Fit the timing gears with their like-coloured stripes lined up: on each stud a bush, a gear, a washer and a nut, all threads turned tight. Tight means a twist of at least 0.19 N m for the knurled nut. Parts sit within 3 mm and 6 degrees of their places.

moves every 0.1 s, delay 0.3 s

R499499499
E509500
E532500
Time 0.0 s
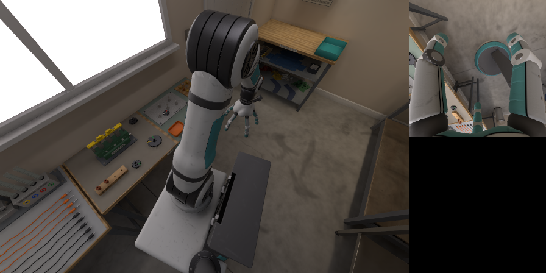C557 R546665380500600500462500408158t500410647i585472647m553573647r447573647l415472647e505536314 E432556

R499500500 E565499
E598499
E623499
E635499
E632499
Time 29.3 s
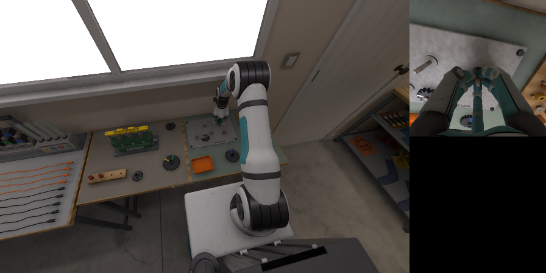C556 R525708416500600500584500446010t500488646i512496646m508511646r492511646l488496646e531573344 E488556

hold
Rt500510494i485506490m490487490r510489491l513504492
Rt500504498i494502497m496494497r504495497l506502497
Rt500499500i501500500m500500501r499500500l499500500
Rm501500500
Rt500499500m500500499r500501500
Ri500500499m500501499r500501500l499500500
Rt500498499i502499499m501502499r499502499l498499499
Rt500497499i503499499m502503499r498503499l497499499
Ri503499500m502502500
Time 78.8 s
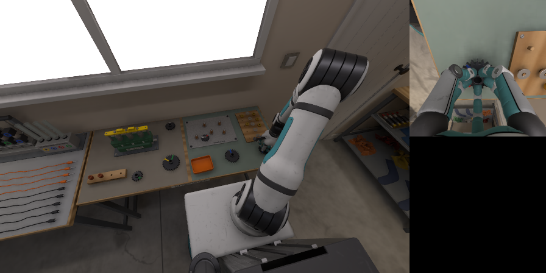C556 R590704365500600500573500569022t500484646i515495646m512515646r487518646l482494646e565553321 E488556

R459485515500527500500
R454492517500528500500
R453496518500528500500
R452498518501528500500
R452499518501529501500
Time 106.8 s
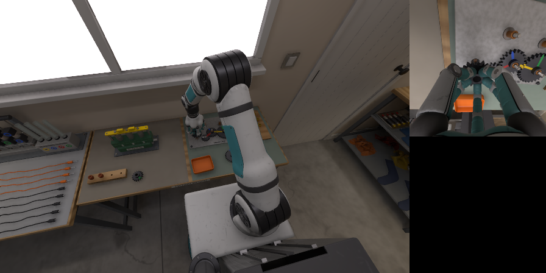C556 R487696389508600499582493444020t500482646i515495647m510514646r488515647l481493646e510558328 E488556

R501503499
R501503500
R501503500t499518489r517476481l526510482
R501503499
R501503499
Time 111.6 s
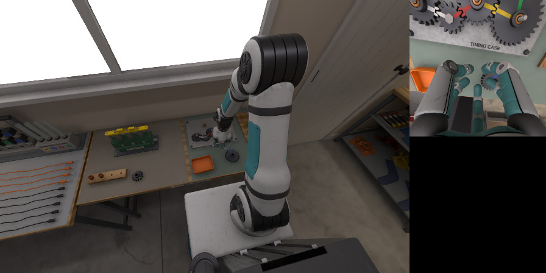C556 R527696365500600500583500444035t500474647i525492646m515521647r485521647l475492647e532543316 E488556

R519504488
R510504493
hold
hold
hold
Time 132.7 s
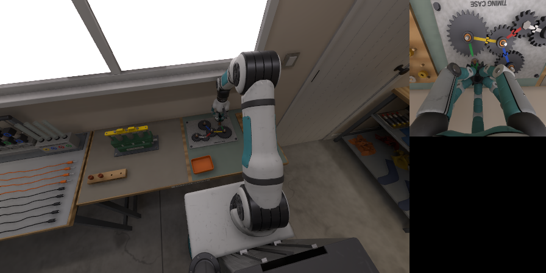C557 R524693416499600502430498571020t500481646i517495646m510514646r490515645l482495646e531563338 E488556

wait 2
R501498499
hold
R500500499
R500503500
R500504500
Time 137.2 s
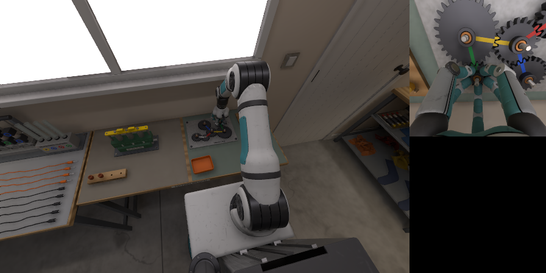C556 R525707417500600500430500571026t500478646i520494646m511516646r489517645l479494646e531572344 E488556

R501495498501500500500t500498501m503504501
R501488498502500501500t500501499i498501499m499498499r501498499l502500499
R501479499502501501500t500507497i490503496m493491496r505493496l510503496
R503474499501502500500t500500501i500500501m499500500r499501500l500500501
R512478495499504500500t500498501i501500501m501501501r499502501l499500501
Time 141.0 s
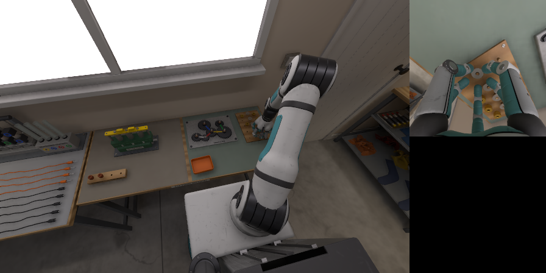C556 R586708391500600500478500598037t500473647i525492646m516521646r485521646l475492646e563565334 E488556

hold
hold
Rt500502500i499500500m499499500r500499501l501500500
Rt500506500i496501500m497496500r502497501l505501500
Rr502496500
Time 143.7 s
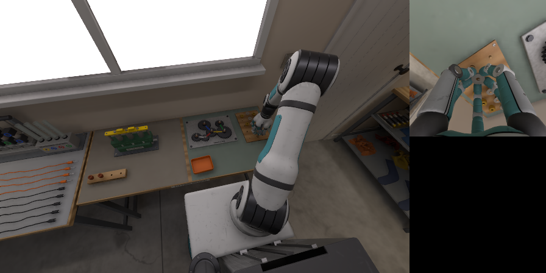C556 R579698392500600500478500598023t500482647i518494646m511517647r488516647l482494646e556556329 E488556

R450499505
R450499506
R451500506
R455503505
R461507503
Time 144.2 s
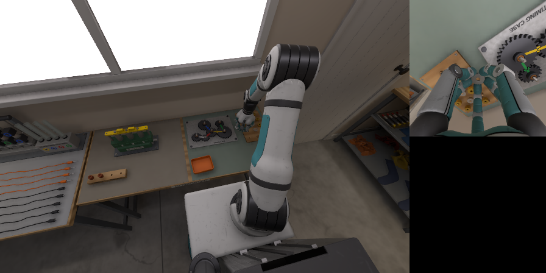C556 R552696395500600500478501598023t500482647i518494646m511517647r488516647l482494646e543555331 E488556

R475509502
R488508501
R497504500
R500501499t500512494m492485491r511487491l514506492
hold
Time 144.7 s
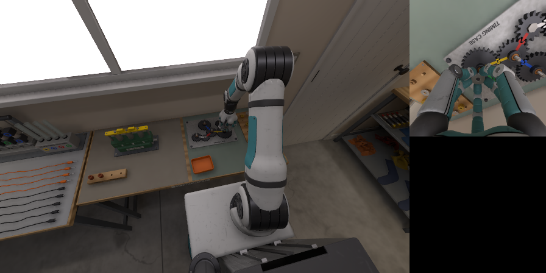C556 R532699398500600500478501598023t500482647i518494646m511517647r488516647l482494646e534558334 E488556

hold
hold
hold
Rt500509496i491505495m492491494r506488494l510501495
R502499499r505488494l511500495
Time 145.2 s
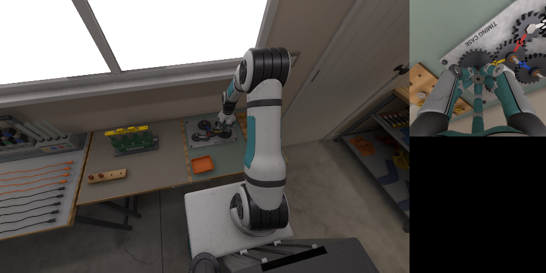C556 R531700398500600500478500598023t500482647i518493646m513516647r489517647l482496646e534558334 E488556

Rm491491494
hold
hold
R500500500
R500502500t500510495i490504495m494489494r508490494l510504495
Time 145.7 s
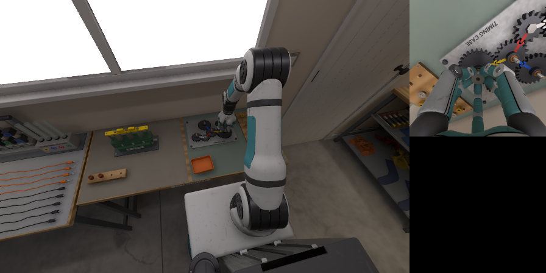C556 R532700398500600500478500598023t500482647i518494646m511516647r488516647l482493647e534558334 E488556

R501503500
R501504499501500500500i489503494r509489493l511505494
R501504499t500511495m493488494
R500504499i488504494m493488493
R500504499l512504494
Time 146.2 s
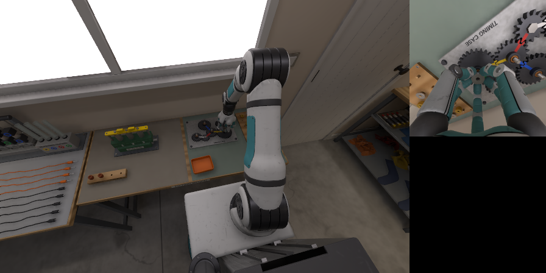C556 R532701398500600500478500598023t500482647i518494646m512516647r488516647l482494647e534559335 E488556

R501504499
R501504499
R501503499
R500503500
R501504500
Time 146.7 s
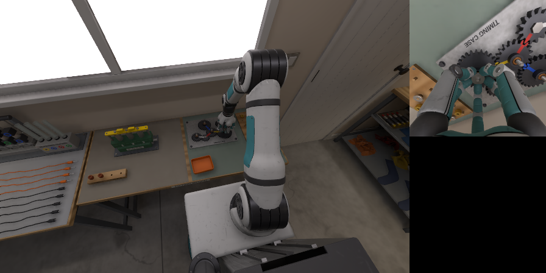C556 R532704398500600500478500598023t500482648i518494646m512516647r488516647l482494647e534560336 E488556

R501503499
Rt500512494i487505493m492488493r509488493
Rm491487492r509487492l513504493
Rt500513493i486505492m491486491r510486491
hold
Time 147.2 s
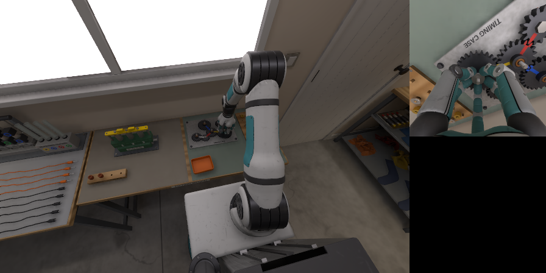C556 R532706398500600500478500598023t500482648i518494646m512516647r488516647l482494647e534561337 E488556

Rt500506497i493503496m495493496r505493496l507502497
Rt500499500i500500501m500500501r501500500l500501500
Ri501500500m501500500r500501500l499500500
Rt500499500m501501500r500501500
Ri501500499r499501499l499500499
Rt500499500
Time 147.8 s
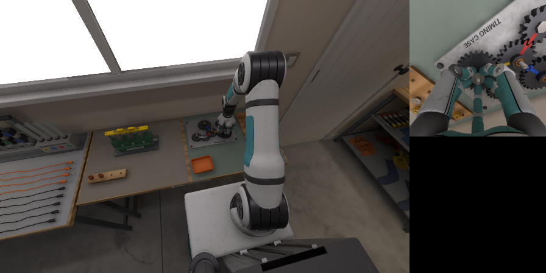C556 R532706398500600500478500598026t500480648i520493647m513517647r488518647l480494647e534561337 E488556

Rt500495500i505498500m503504500r497504500l495498500
Rt500492499i507498500m504506499r496505500l493498500
Rt500494499i506498500m503505499r497503500l495498500
Rt500498499i502499500m501502500r499501500l498499500
Rm500499500
hold
R500496499
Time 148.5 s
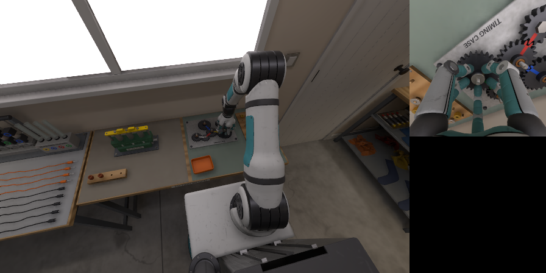C556 R532706398500600500478500598038t500473647i525492646m516522646r484522647l475492646e534562337 E488556

R500490499
R501484499
R503478500
R511479500500499500500
R523485502500498500500
R536492503499497500500
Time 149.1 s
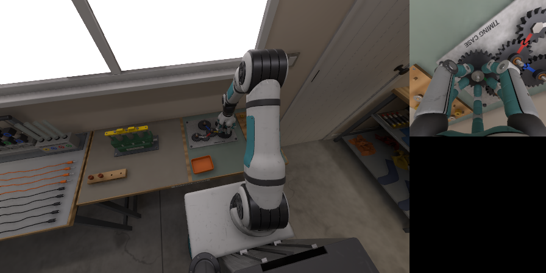C556 R532701398500600500478500598037t500473647i525491646m516521646r484522647l475492646e535558334 E488556

R545496504500497500500
R549498504500497500500
R550499504500497500500
R551500504500497500500
R551500504500496499500
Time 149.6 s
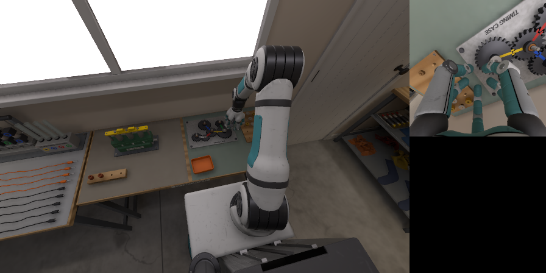C556 R549696400500600500474500597037t500473647i525491646m516521646r484522647l475492646e544557332 E488556

R547500504500496499500
R542502503500497499500
R533504502500498500500
R521505501501498500500
R510504500
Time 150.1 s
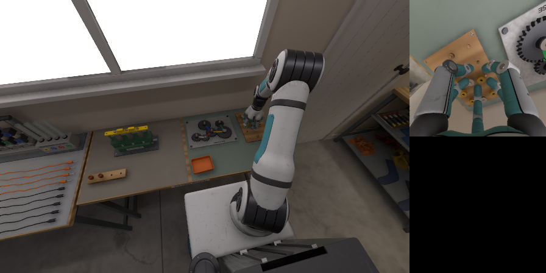C556 R576696402500600500467500595037t500473647i525491646m516521646r484522647l475492646e557561334 E488556

R503501500
hold
hold
hold
hold
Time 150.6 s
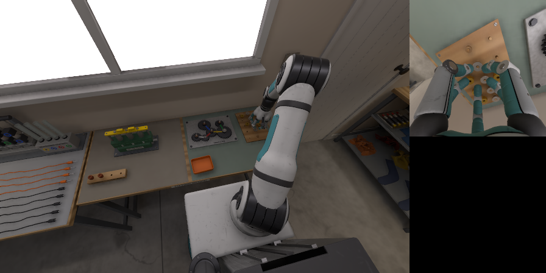C556 R584698403500600500465499594037t500473647i525491646m516521646r484522647l475492646e560563334 E488556

R499499499
R498499499
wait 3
R500505499
R500511498
R500515499
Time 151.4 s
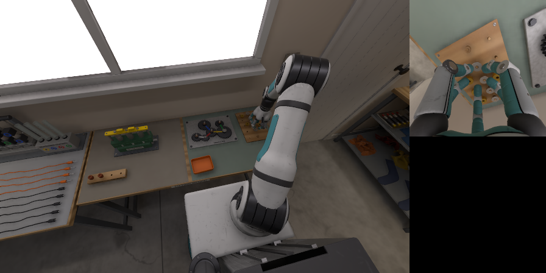C556 R584698403500600500465499594037t500473647i525491646m516521646r484522647l475492646e560563334 E488556

R501517499
R500518499
R500516499
R500512499
R500507499
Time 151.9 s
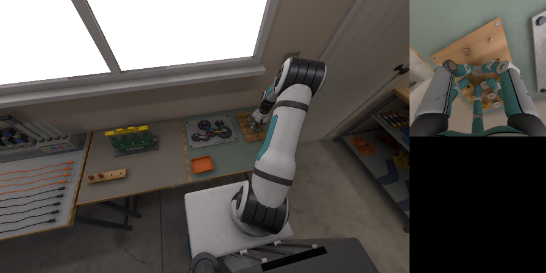C556 R584706403500600500465500594037t500473647i525491646m516521646r484522647l475492646e561568338 E488556

R500503499
hold
hold
Rt500502500i499501500m499499500r501498500l501500500
Rt500505500i496502500m497497500r503495500l504501500
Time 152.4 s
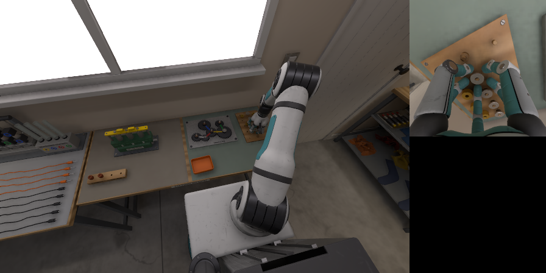C556 R584711403500600500465499594037t500473647i525491646m516521646r484522647l475492646e562571339 E488556

Rt500505500
Rt500505500i496501500m497497500r504495499l504502500
Rt500505500i496501500m497496500r504495499l504502500
Rt500505500i496501500l504502500
Rt500500499i496501500m497496500r500500499l505501500
Rt500499499i498501500m500499500r500500499l501500500
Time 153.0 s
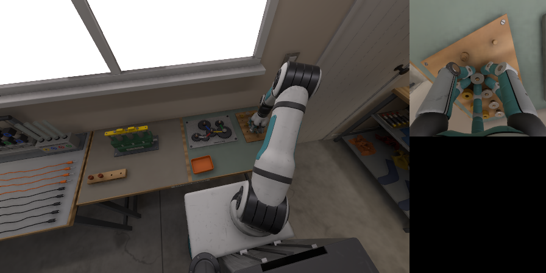C556 R584711403500600500465499594026t500479647i521493646m513518646r488517647l479493647e562571339 E488556

Rt500506497i495502497m496495497r505493496l506502497
Rt500511496i490504494m493491494r508488494l511504494
Rr508489494
Ri491503495
hold
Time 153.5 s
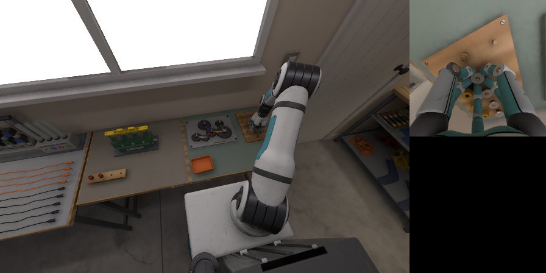C556 R584711403500600500465499594023t500481647i519494646m512516647r488516647l481494647e562571339 E488556

Rm494491494
hold
R499498499
R499493499
R498485499
R493475500i491503495m493491495l511504494
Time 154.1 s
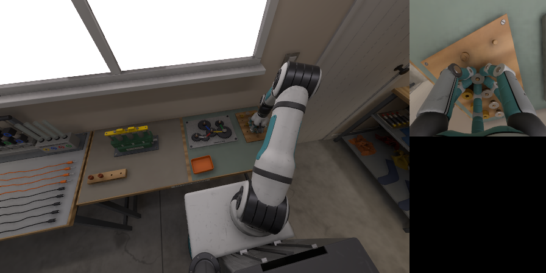C556 R584711403500600500465499594023t500481647i518494646m512516646r488516647l481494647e562571339 E488556

R487468502
R474472505
R462480507
R453489509
R449495510
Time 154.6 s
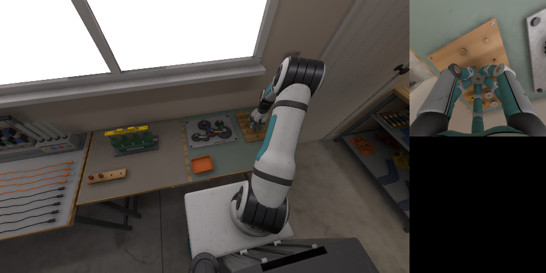C556 R579700404500600501465499594023t500481647i518494646m512516646r489516647l481494646e557563335 E488556

R448498510
R448499510
R448500510
R449500511
R452502510501500501500
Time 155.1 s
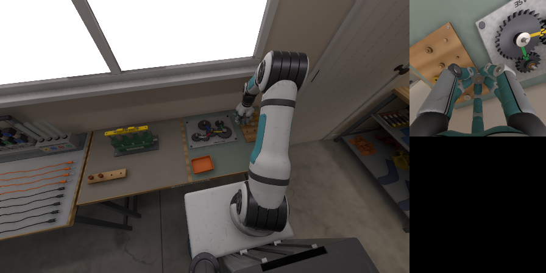C556 R553695410500600500465500594023t500481647i518494646m512516646r489516647l481495646e543562337 E488556

R458506508
R473509505
R487508502
R496505500
hold
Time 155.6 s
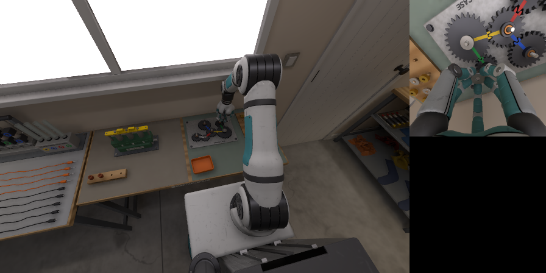C556 R527698416500600501465499594023t500481647i518494646m512516646r489516647l481495646e532566340 E488556

R501499499501500500500
hold
hold
hold
hold
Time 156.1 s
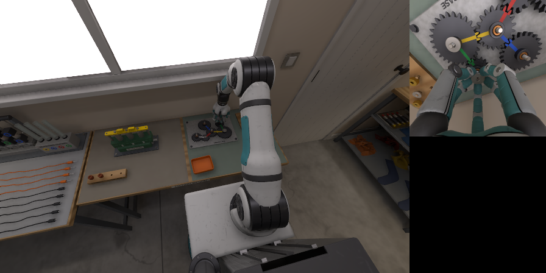C556 R525700416500600502465498594023t500481647i518494646m512516646r489516647l481495646e531567341 E488556

R502499500i492504496r507490495l510503495
hold
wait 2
R501501499
R501503498
R501504498499500500500
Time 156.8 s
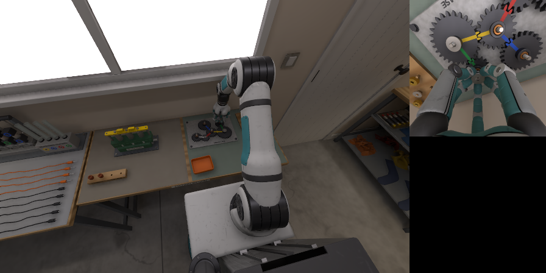C556 R525700416500600502465498594023t500481647i519494646m512516647r489516647l481494646e531567341 E488556

R501504499
R501505500499500500500
R500505499
R500504499
R501504499
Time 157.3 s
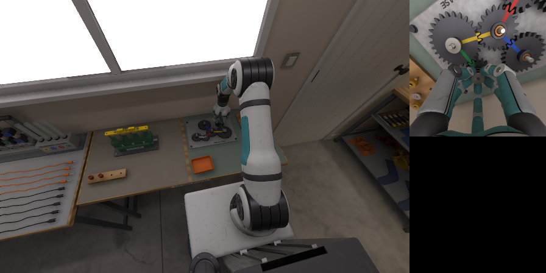C556 R525702416500600500465500594023t500481647i519495646m512516647r489516647l481494646e531569342 E488556

R501505499
R501505499
R500503499t500508496i491502496m492491494r508490494
hold
Rm492490493r508489493l510504494
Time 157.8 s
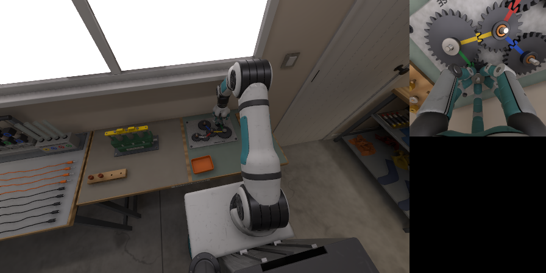C556 R525705416500600500465500594023t500481647i519495646m512516647r489516647l481494646e531571344 E488556

R501500499
hold
Rt500505498i495502498m496495497r504495497l505502498
Rt500501500i500501500m500500501r500500501l500500501
Rt500499500i501500500r500501500l499500500
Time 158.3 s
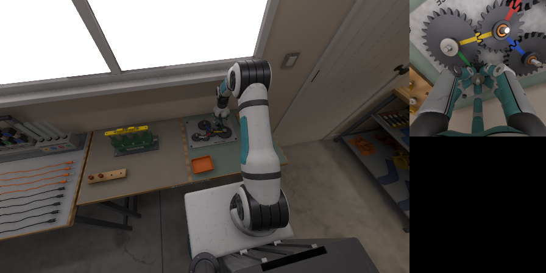C556 R525706416500600500465500594023t500481647i519494646m511516646r489516647l482495646e531571344 E488556

Rm500501500r499501500l499500500
Rt500499499i501499499m500500499
Rt500499500m501501499l499499500
Rt500494500i505498500m503504499r497504500l495498500
Rt500493500i506498501m504505500l494497500
Rt500495500i505499501m503503500r497503500l496498500
Ri502500500r499501499
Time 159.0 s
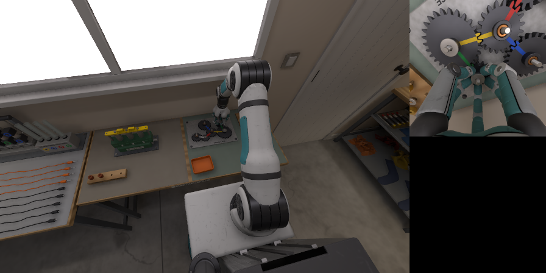C556 R525706416500600500465500594027t500479647i521493646m513518647r487518647l479494647e531571344 E488556

R501495499501500500500
R501489499502500500500
R502483499503499501500
R503478500504499501500
R512480503504497501500
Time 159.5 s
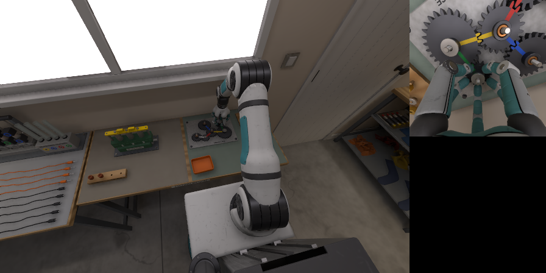C557 R525705416500600501465499594037t500473647i525492646m516522646r485521646l475492647e531570342 E488556

R526486509504493500500
R538493514504491500500
R545497517505491500500
R548499518505491500500
R549498519505490500500
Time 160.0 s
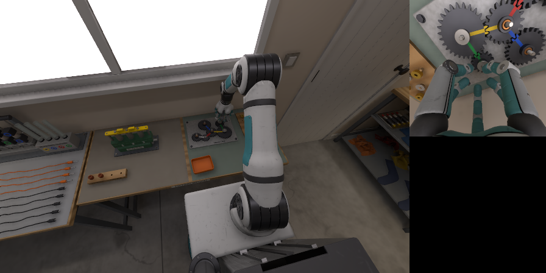C556 R533696419499600508458492590037t500473647i525492646m516522646r485521646l475492647e537564339 E488556

R549499518504490499500
R549499518504490499500
R546501517504490499500
R542502516503491498500
R533504512501492498500
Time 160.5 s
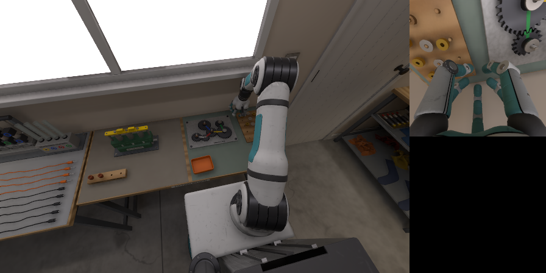C556 R559696430497599516442485580037t500473647i525492646m516522646r485521646l475492647e550570342 E488556

R521505507500494498500
R509504503
R503501501
hold
R499499499501500500500
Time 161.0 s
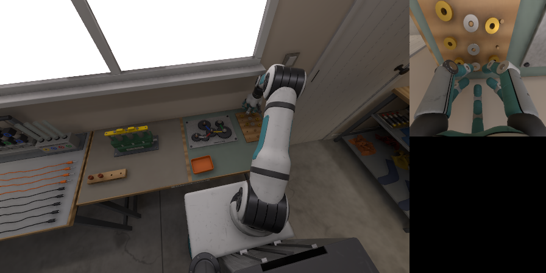C557 R577698436496598518430485570037t500473647i525492646m516522646r485521646l475492647e557578345 E488556

hold
hold
hold
hold
R499498498
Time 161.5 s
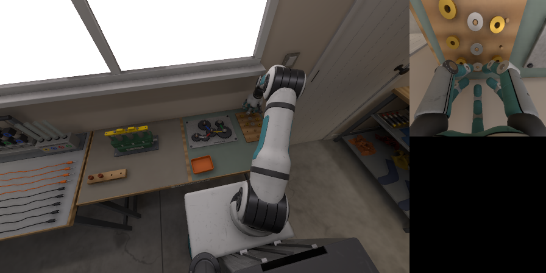C556 R577698437496598519430484570037t500473647i525492646m516522646r485521646l475492647e558578345 E488556

hold
R499499499
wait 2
R500504501500502500500
R500510504500503501500
R499516505499504501500
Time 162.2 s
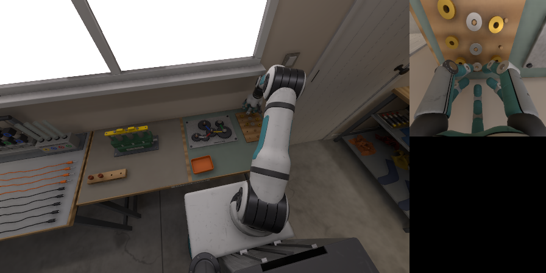C556 R577698437496598519430484570037t500473647i525492646m516522646r485521646l475492647e557578345 E488556

R499518505498504500500
R499517503497502499500
R500515501495501499500
R500511500493501499500
R500507500493500498500
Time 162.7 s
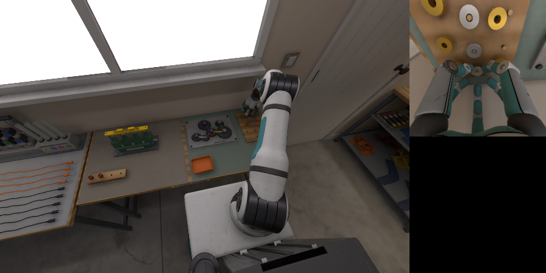C557 R577707439497599515435487575037t500473647i525492646m516522646r485521646l475492647e558586348 E488556

R499503500495500499500
hold
R500500499500500500500
hold
Rt500502500i499500500m499499500r501499500l502501500
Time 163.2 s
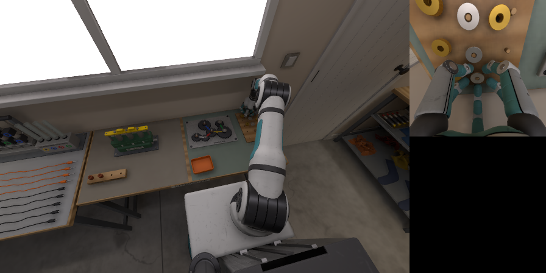C556 R577711440499600505435495576037t500473647i525492646m516522646r485521646l475492647e557595352 E488556

Rt500505500i496501500m497496500r503496500l505502500
hold
Rt500505500i496501500m497496500r503496500l505502500
Rt500505500i496501500m497496500r503496500l505501500
Rt500505500i496501500m497496500r503496500l505501500
Rt500500499i496501501m499498500r500499500l501500500
Rt500503498i497501499m498497498r502497498l504501498
